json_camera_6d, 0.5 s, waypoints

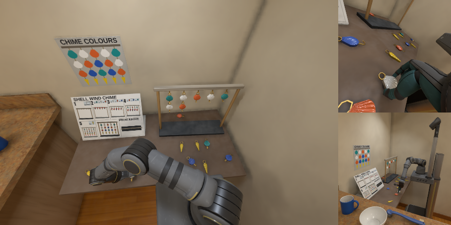R -212 349 761, -3 52 85, 99 -13 11, 22, tips 13 15 104, 12 63 105, 5 36 58. Base. Head -7 49. Camera 819, 0 -66 -75
{"arm": {"position": [-0.212, 0.349, 0.761], "rotation": [-0.168, -0.845, 0.508, 0.985, -0.127, 0.114], "gripper": 0.022, "thumb": [0.013, 0.015, 0.104], "index": [0.012, 0.063, 0.105], "middle": [0.005, 0.036, 0.058]}, "base": [0.000, 0.000, 0.000], "head": [-0.118, 0.848]}

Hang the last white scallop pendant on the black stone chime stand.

{"arm": {"position": [-0.112, 0.238, 0.720], "rotation": [-0.093, -0.888, 0.451, 0.996, -0.077, 0.054], "gripper": 0.008, "thumb": [0.013, 0.020, 0.104], "index": [0.013, 0.059, 0.104], "middle": [0.005, 0.036, 0.059]}, "base": [0.000, 0.000, 0.000], "head": [-0.118, 0.848]}
